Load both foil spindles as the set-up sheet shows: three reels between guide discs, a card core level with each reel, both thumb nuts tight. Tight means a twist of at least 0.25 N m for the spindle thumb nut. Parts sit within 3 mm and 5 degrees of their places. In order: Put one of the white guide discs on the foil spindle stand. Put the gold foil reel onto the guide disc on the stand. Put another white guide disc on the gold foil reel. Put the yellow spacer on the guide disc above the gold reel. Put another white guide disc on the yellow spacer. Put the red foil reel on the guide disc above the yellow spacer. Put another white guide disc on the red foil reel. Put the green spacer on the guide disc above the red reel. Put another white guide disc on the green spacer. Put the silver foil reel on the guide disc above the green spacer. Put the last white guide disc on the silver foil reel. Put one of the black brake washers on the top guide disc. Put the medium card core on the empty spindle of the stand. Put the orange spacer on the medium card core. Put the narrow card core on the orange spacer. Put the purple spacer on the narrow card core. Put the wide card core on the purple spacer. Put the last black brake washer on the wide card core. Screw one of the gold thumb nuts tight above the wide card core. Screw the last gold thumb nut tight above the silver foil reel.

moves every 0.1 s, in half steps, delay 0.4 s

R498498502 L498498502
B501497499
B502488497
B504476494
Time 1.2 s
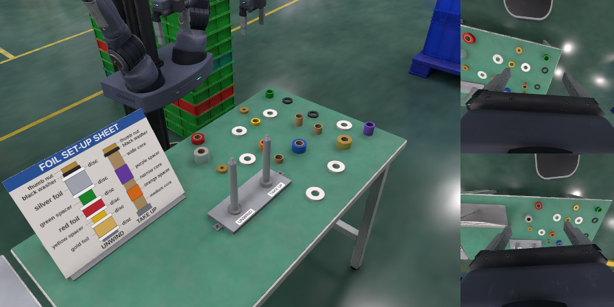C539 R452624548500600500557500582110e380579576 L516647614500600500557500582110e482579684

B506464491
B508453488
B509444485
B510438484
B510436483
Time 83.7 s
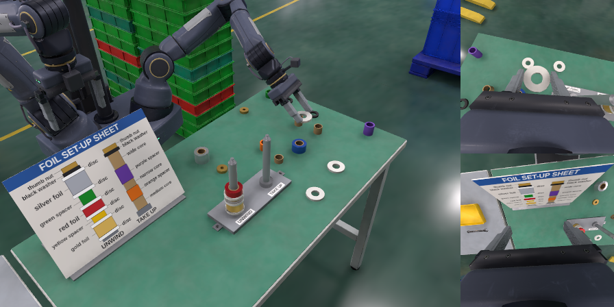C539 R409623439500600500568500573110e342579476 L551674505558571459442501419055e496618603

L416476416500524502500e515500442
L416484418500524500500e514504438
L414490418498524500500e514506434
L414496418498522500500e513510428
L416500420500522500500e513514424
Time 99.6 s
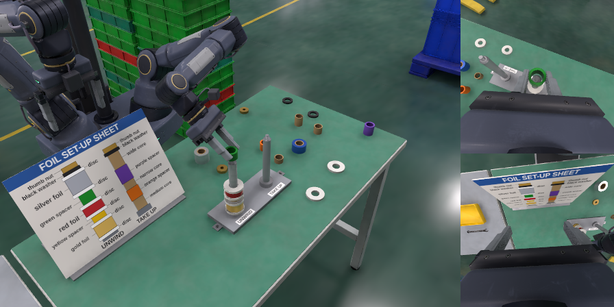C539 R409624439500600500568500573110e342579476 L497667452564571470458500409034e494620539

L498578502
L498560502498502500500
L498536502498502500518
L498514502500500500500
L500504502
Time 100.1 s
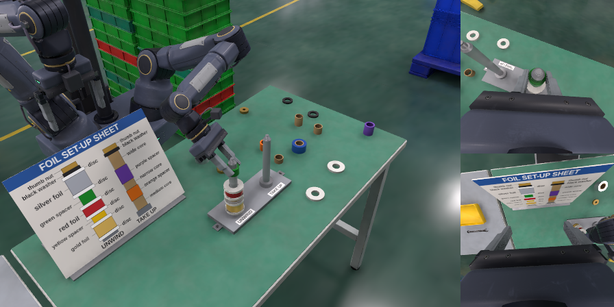C539 R409624439500600500568500573110e342579476 L497682452564571471458500409034e497627536

hold
hold
L498498502
hold
hold
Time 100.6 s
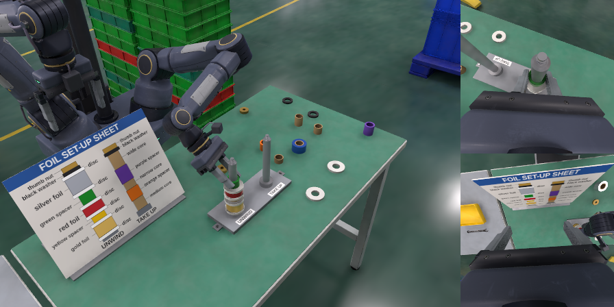C539 R409624439500600500568500573110e341579476 L497691452564571470458500409034e498631535

hold
hold
L485494511
L470488527500502500500e503494510
L465488554500508500500
L469496581500512500522
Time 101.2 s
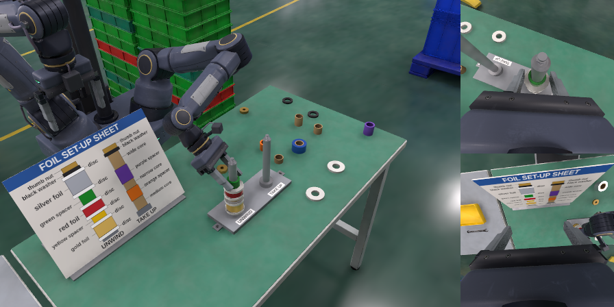C539 R409624439500600500568500573110e342579476 L497691452564571470458500409052e498631535

L491506597500512500500
L518514605500512500500e530488606
L547520598500510500500
L564522586500508502500
L578522579500506500500
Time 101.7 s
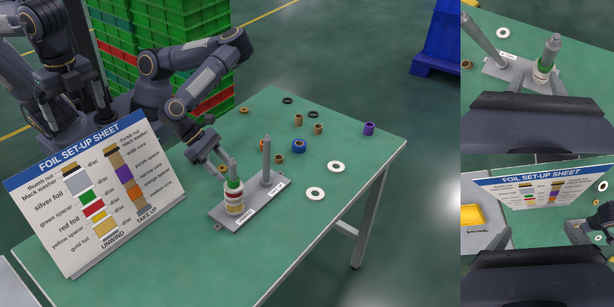C539 R409624439500600500568500573110e342579476 L491690462563570467453500412052e500628542

L585522570500504500500e503502612
L590522562e497508601
L595522553500502500500e492508587
L598522543e492510569
L602520539500502500500
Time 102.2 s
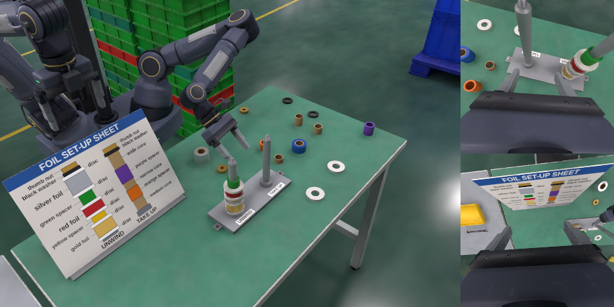C539 R409624439500600500568500573110e342579476 L503695485559570461445499416074e505625571

L605522532500502500500
L607520526
L606520518
L608520516
L608522512500502498500e512532497
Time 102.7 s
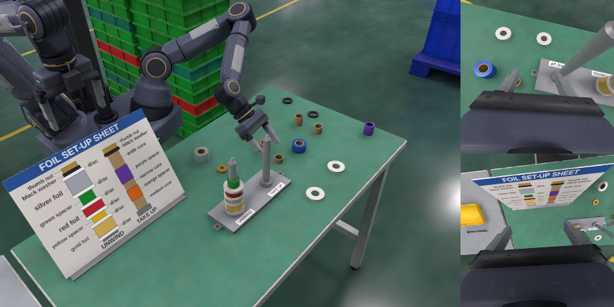C539 R409623439500600500568500573110e342579476 L529701498558571460444499417074e504628593

L605522508
L595524503
L582520498
L560518498
L534514497
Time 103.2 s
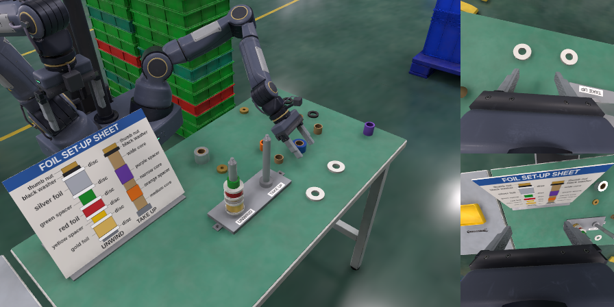C539 R409624439500600500568500573110e342579476 L558707503558571459443500418074e505633595

L514508497
L504502498
hold
L498498498
hold
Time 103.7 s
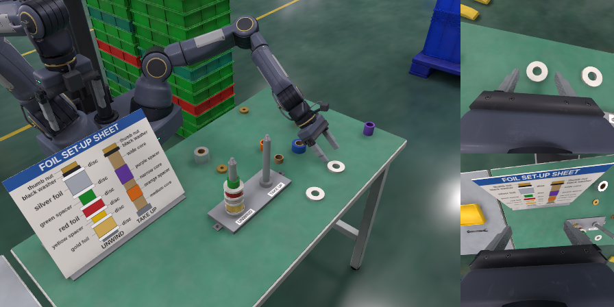C539 R409624439500600500568500573110e342579476 L578713503558571459442500418074e508640590

hold
hold
hold
L496498498
hold
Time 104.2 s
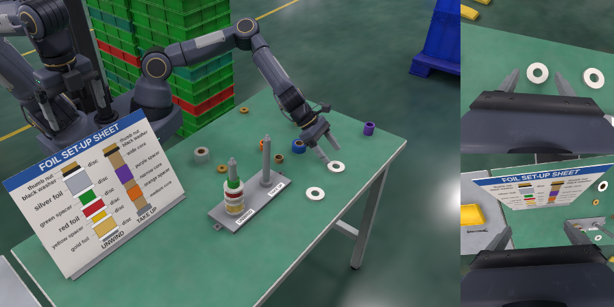C539 R409624439500600500568500573110e342579476 L578714503558570459443500418074e509640589

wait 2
L502506496
L507516491
L515530485
L519536484
L515530487
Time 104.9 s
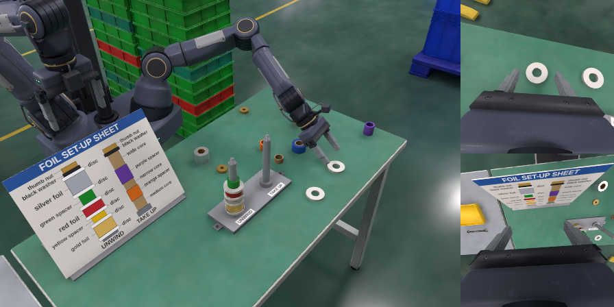C539 R409624439500600500568500573110e342579476 L578714503558570459443500418074e509640589

L509518491500500500500
L504506498
hold
hold
L498498500500500500476
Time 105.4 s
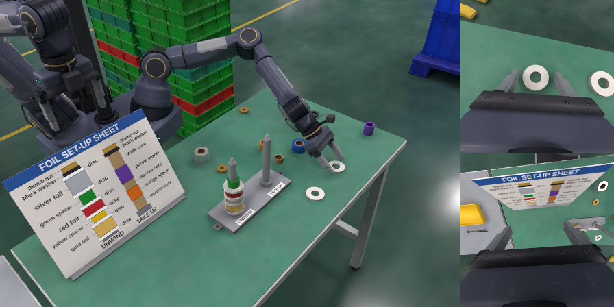C539 R409624439500600500568500573110e342579476 L582721499558571459442500418074e511647584

hold
hold
hold
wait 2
L498496500
L494482499500500500494
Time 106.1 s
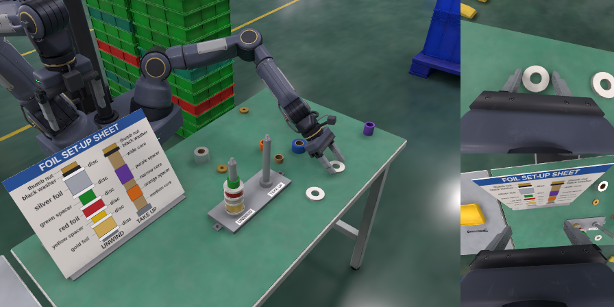C539 R409624439500600500568500573110e342579476 L583722499558571459443500418056e511648583

L487462493
L472436481e494466503
L459418470500502500500
L446412461
L440416455500502500500
L435420454500502500500
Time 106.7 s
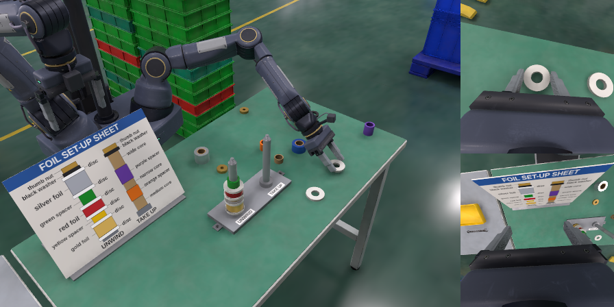C539 R409624439500600500568500573110e342579476 L582719498558571459443500418055e511645583

L433420452500504500500
L431422452
L429424452500502500500
L427430453500502500500e486464475
L425434453500502500500
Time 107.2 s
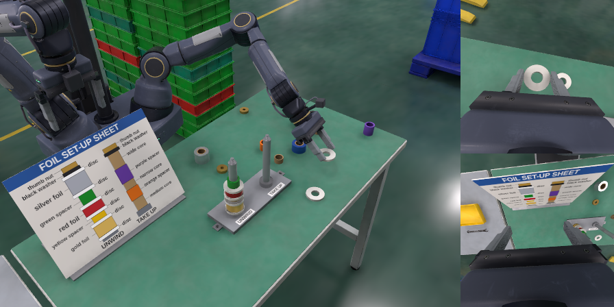C539 R409624439500600500568500573110e342579476 L568698488557571458441500419055e507631582

L417438452
L415442452500502500500
L413450452500504500500
L409456452
L405464455500502500500e486482457
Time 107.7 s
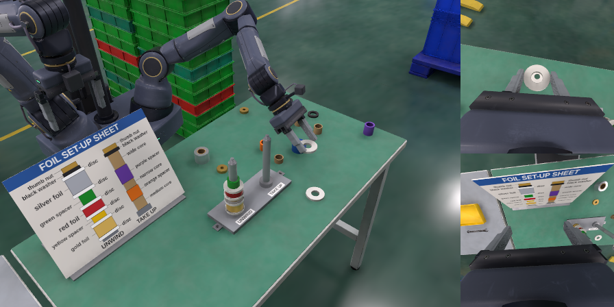C539 R409624439500600500568500573110e342579476 L550679476556571457440500420055e503620576

L401472455500502500500e488488453
L397480455500504500500
L398486457
L406494465500502500500
L417500470500502500500
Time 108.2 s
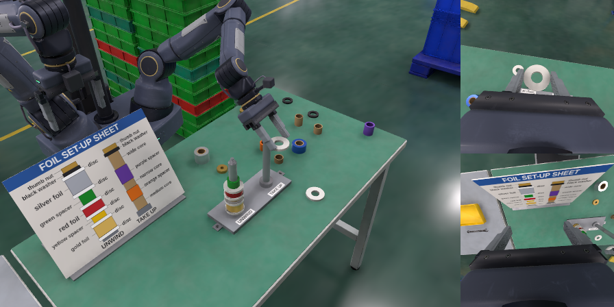C539 R409624439500600500568500573110e342579476 L527667463555571456438500422055e498612566

L442506479
L465508487500502500500
L484506496
hold
hold
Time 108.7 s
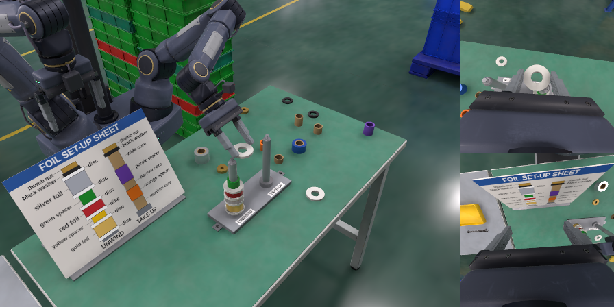C539 R409624439500600500568500573110e342579476 L502664453555571455436500423055e493609553

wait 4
L500498502
hold
hold
hold
L498508504
L497518506
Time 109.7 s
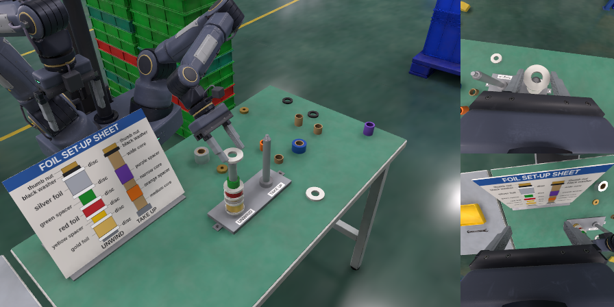C539 R409624439500600500568500573110e342579476 L497666451554571454436500424055e492609550

L496528504e510516495
L496532502
L498542502
L498548502
L500556502
L500558502
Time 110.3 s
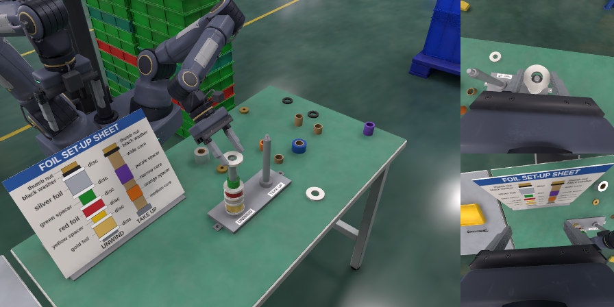C539 R409624439500600500568500573110e342579476 L497670451554571454436500424055e493611549

L498546502
L498526502500500500519
L498512502
hold
hold
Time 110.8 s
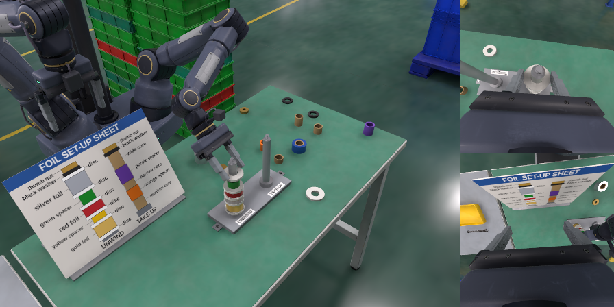C539 R409624439500600500568500573110e342579476 L497684451554571454436500424055e495616546

hold
hold
hold
hold
L487494515500500502500
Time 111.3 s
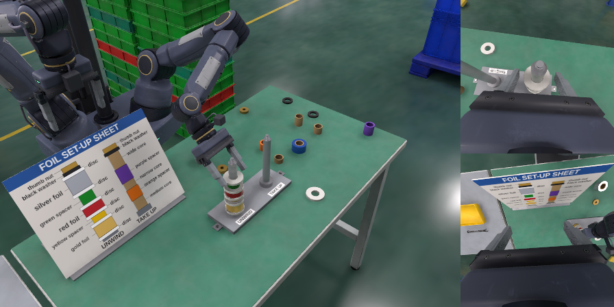C539 R409624439500600500568500573110e342579476 L497686451554571454436500424074e496618545

L473490533502500504500e502490518
L457498560509500511500e503484532
L448512583516500521494e504482544
L449526597523500526500e505484552
L453534601525500528500e509492553
L457540600525500530500
L458542604525500532500
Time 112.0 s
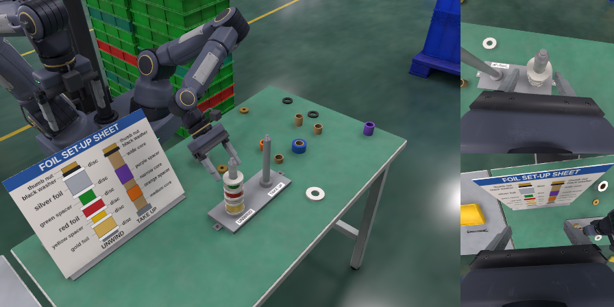C539 R409624439500600500568500573110e342579476 L492686458551574456436500424074e496616548

L456544607527500532500
L456542607527500532500e513512553
L456542605525500532500e515518553
L457542602525500530500e515520551
L462540590520500524500e510518541
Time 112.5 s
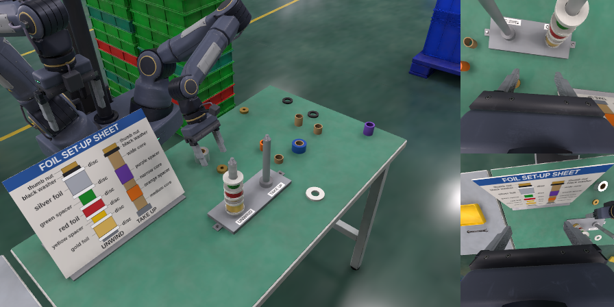C539 R409624439500600500568500573110e342579476 L480695483531591474436500424074e498613562

L469538573516500519500e509520531
L479532550511500513500
L489524527507500507500
L495514511
L496506504
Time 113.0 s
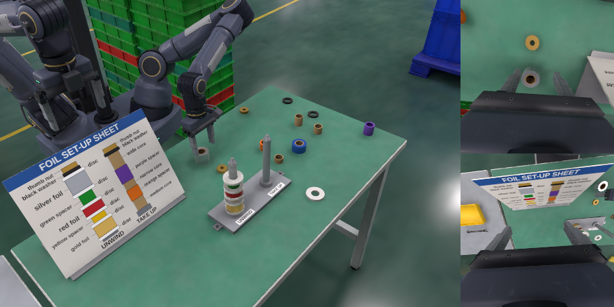C539 R409624439500600500568500573110e342579476 L470706509506600494436500424068e501617576

hold
hold
hold
hold
hold
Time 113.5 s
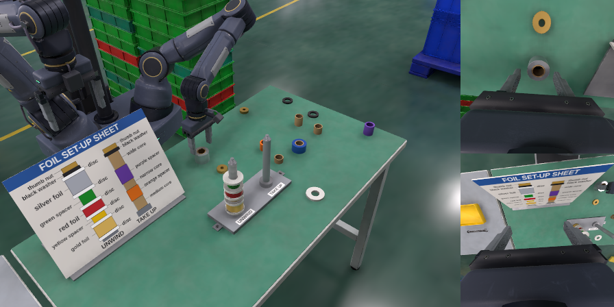C539 R409624439500600500568500573110e342579476 L467711516500600500436500424068e503620578

L498500500
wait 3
L498510500
L498522498
L498536496
L498544498500500500500
L498540500e514534483
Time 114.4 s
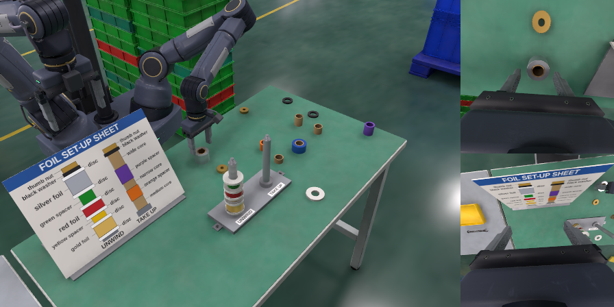C539 R409624439500600500568500573110e342579476 L467712516500600500436500423068e503620577

L498526500
L500510500
hold
hold
L498500502500500500477
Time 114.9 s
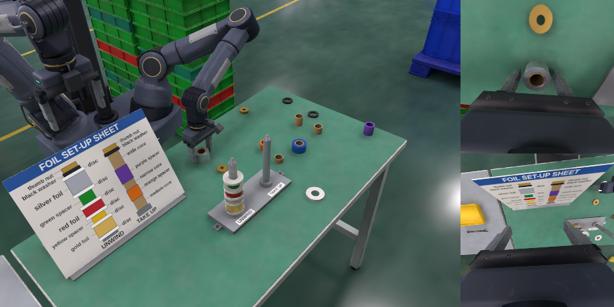C539 R409624439500600500568500573110e342579476 L466721516500600500436500424068e506626573

hold
hold
hold
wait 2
L500496500
L502480496
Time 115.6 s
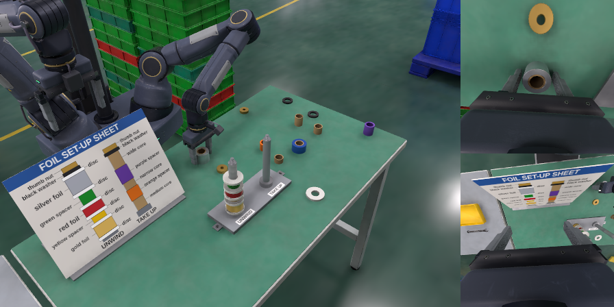C539 R409624439500600500568500573110e342579476 L466722516500600500436500423057e506627573

L503462490500500500490
L511442471
L519426450e487474491
L526418431e490480479
L529422425e493486467
L531426423e492488459
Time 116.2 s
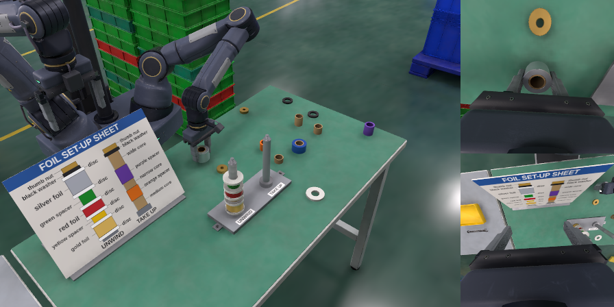C539 R409624439500600500568500573110e342579476 L467718515500600500436500423052e505625573

L529430425e492492455
L531428421e489494451
L531426421e489496445
L531430423
L531428423
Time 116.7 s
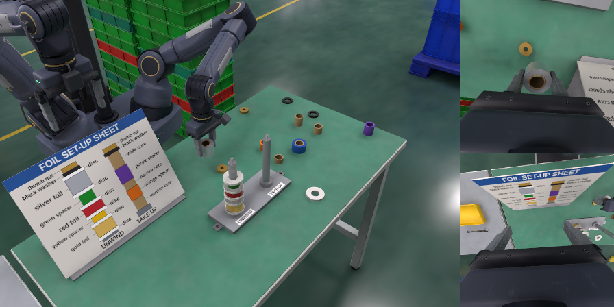C539 R409624439500600500568500573110e342579476 L474699498499600500436500423051e502619567

L531430423
L531432423
L529440429
L526448437
L518466456
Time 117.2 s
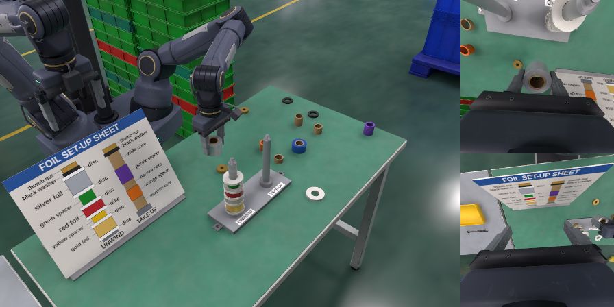C539 R409624439500600500568500573110e342579476 L482680476499600500436500424051e499618553

L510484475
L507496487
hold
L500498500
hold
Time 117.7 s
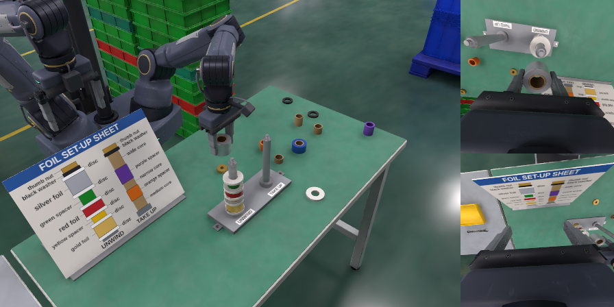C539 R409624439500600500568500573110e342579476 L489666459499600500436500424051e492618536

hold
hold
hold
hold
L500498504
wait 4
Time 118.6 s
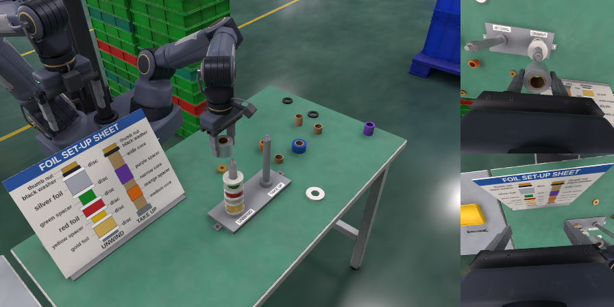C539 R409624439500600500568500573110e341579476 L490666457500600500436500424051e491618534

L498498502
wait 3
L513498491
L528502479
L528512477
L519520484
L509528493
L502536500
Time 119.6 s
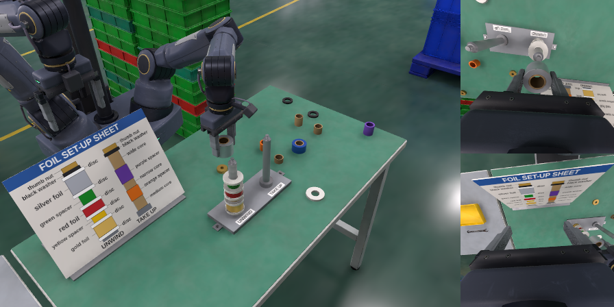C539 R409624439500600500568500573110e341579476 L491665456500600500436500424051e491619534

L498554502
L498566502
L500554502
L500536502500500500517
L498516502
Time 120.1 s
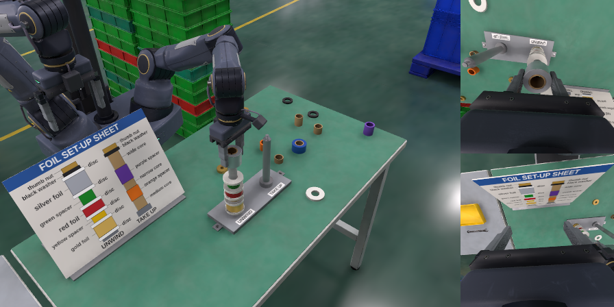C539 R409624439500600500568500573110e341579476 L495672452500600500436500424051e491623530

hold
hold
hold
hold
hold
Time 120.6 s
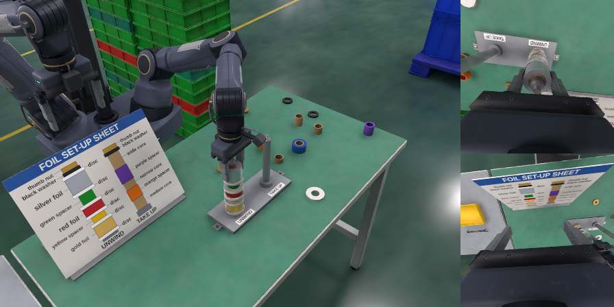C539 R409624439500600500568500573110e341579476 L495684452500600500436500424051e494628531

hold
L504488500498500498500
L514478495495500494500
L537482482491502489500e499506494
L560498472487504485506e501514494
L582518472484506481500
L596528479480506478500
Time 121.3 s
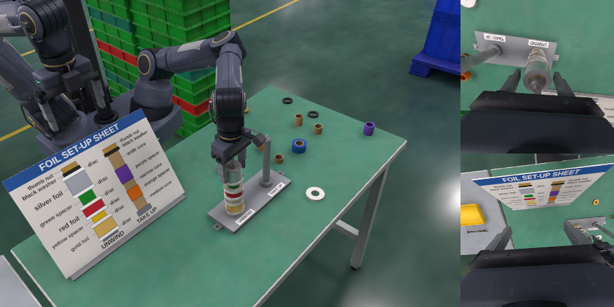C539 R409624439500600500568500573110e341579476 L496683452500600500436500424068e493627531

L600532493480506478500
L601532507480508478500
L600530521482508480500
L600530533482508482500
L596530541480508482500
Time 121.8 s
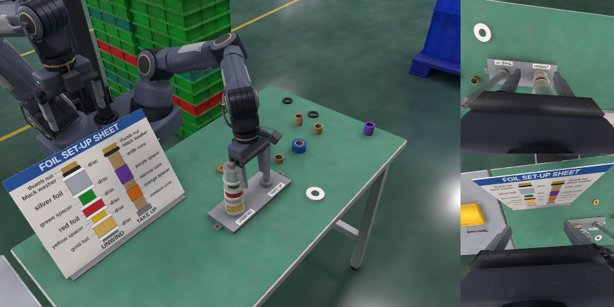C539 R409624439500600500568500573110e342579476 L512684446514598487433500426068e495630531

L589532546480508482500
L579534553480506482500
L572540560480506482500
L552546563478506482500e522522588
L532552565478504482500e517522591
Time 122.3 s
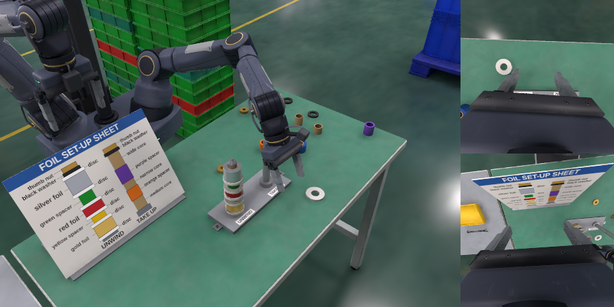C539 R409624439500600500568500573110e341579476 L539693451529591470428500431074e503634545

L516552561480502484500e511520577
L503546548485502485500
L498534524491502491500
L499526512496502496500
L500514502
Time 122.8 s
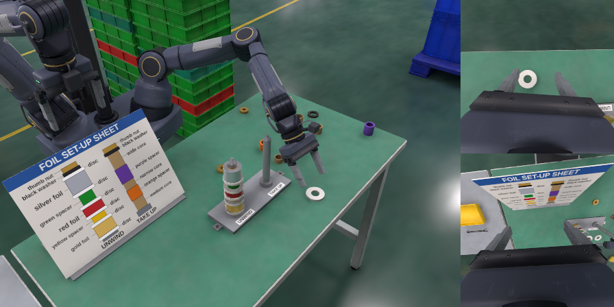C539 R409623439500600500568500573110e341579476 L555705466541578453424500435074e510639567

L500506502
hold
hold
L502506498
L505516491498498498500
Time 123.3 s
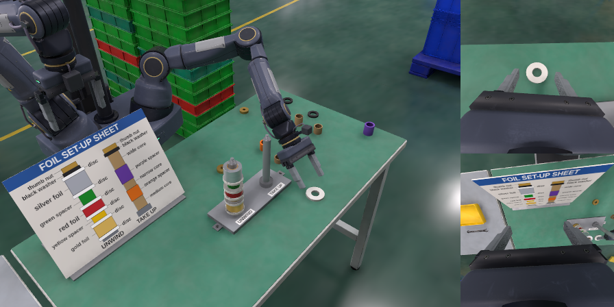C539 R409624439500600500568500573110e341579476 L556713472545571446423500436074e511643575

L510530483
L514538479
L514532483
L509518491
L502506496
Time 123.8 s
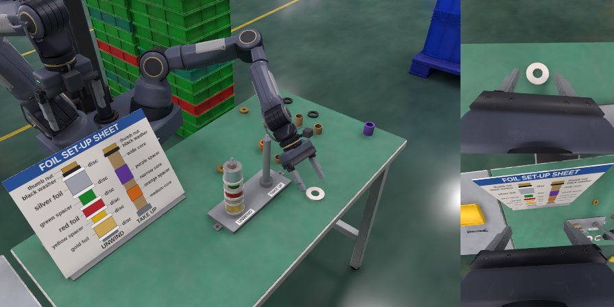C539 R409624439500600500568500573110e341579476 L557716471546570446424500435074e511645574

hold
hold
L500498502500500500476
hold
hold
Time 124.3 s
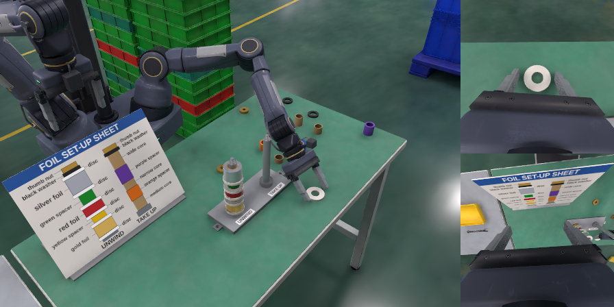C539 R409624439500600500568500573110e341579476 L560722468546570446424500435074e512650569

L498498500
hold
hold
L498494500500500500493
L498480500500500500504
L496458496500502500500
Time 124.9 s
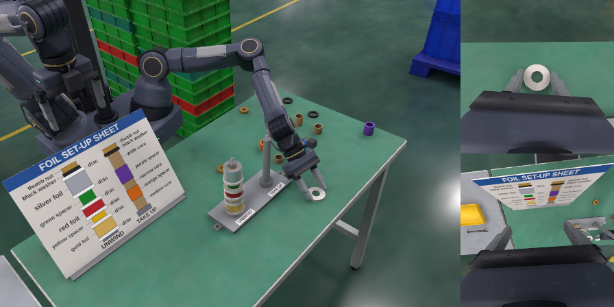C539 R409624439500600500568500573110e341579476 L560722468546570446424500435055e512650569

L493426491
L488402483500504500500e492452501
L480390478500506500500e490450499
L473390474e487448493
L463392471500504500500e485446489
L453398470e485450487
